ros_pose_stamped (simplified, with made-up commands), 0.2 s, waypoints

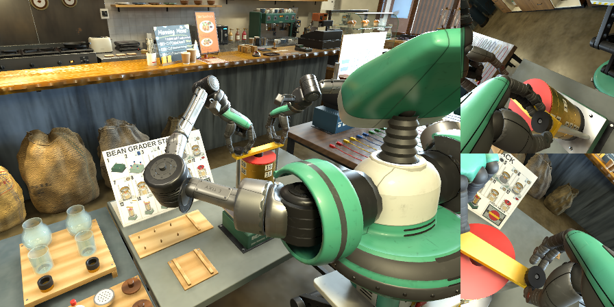R 500 -1 364, -1 0 -100, 98 17 -1, 31, tips 13 23 125, 24 70 125, 6 68 125, -10 42 56, -22 41 51. L 470 158 365, 1 1 -100, 27 96 1, 29, tips 16 -24 125, 24 -68 125, 6 -69 125, -10 -42 56, -22 -42 51. Base. Camera -316 529 790, 82 -35 -45, -39 -92 1
right_pose: {position: {x: 0.5000, y: -0.0011, z: 0.3639}, orientation: {x: -0.643, y: -0.766, z: 0.002, w: 0.006}}
right_gripper: {position: 0.0306}
right_thumb: {thumb_x: 0.0131, thumb_y: 0.0234, thumb_z: 0.1245}
right_index: {index_x: 0.0238, index_y: 0.0698, index_z: 0.1249}
right_middle: {middle_x: 0.0057, middle_y: 0.0681, middle_z: 0.1247}
right_ring: {ring_x: -0.0097, ring_y: 0.0418, ring_z: 0.0562}
right_little: {little_x: -0.0219, little_y: 0.0413, little_z: 0.0510}
left_pose: {position: {x: 0.4704, y: 0.1580, z: 0.3645}, orientation: {x: 0.137, y: 0.991, z: 0.006, w: 0.007}}
left_gripper: {position: 0.0293}
left_thumb: {thumb_x: 0.0165, thumb_y: -0.0239, thumb_z: 0.1247}
left_index: {index_x: 0.0241, index_y: -0.0678, index_z: 0.1250}
left_middle: {middle_x: 0.0063, middle_y: -0.0687, middle_z: 0.1249}
left_ring: {ring_x: -0.0101, ring_y: -0.0419, ring_z: 0.0561}
left_little: {little_x: -0.0219, little_y: -0.0416, little_z: 0.0513}
base: {forward: 0.0000, left: 0.0000, turn_left: 0.000}

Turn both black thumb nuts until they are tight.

right_pose: {position: {x: 0.5014, y: -0.0026, z: 0.3646}, orientation: {x: -0.431, y: -0.902, z: 0.000, w: 0.002}}
right_gripper: {position: 0.0319}
right_thumb: {thumb_x: 0.0130, thumb_y: 0.0235, thumb_z: 0.1244}
right_index: {index_x: 0.0238, index_y: 0.0700, index_z: 0.1248}
right_middle: {middle_x: 0.0057, middle_y: 0.0691, middle_z: 0.1247}
right_ring: {ring_x: -0.0098, ring_y: 0.0417, ring_z: 0.0560}
right_little: {little_x: -0.0215, little_y: 0.0410, little_z: 0.0509}
left_pose: {position: {x: 0.4703, y: 0.1573, z: 0.3653}, orientation: {x: -0.112, y: 0.994, z: 0.004, w: 0.007}}
left_gripper: {position: 0.0329}
left_thumb: {thumb_x: 0.0163, thumb_y: -0.0217, thumb_z: 0.1247}
left_index: {index_x: 0.0241, index_y: -0.0693, index_z: 0.1250}
left_middle: {middle_x: 0.0063, middle_y: -0.0698, middle_z: 0.1248}
left_ring: {ring_x: -0.0102, ring_y: -0.0418, ring_z: 0.0559}
left_little: {little_x: -0.0210, little_y: -0.0407, little_z: 0.0521}
base: {forward: -0.0002, left: 0.0000, turn_left: 0.000}
